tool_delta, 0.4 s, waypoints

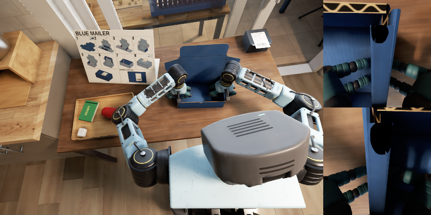R 237 857 437, 0 100 1, -100 0 -1, 25, tips 19 -21 107, 19 20 108, -19 20 108, -19 -21 107. L 9 857 438, 1 100 1, -100 1 0, 26, tips 19 22 108, 19 -20 108, -19 -20 108, -19 21 108. Base. Camera 859, -9 91 40, 100 10 0

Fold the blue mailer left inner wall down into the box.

R500501496501500500505t500498501i500503501m500503501r500498501 L500500495500500500504t500500501i500497501m500498500r500502500 B500500500
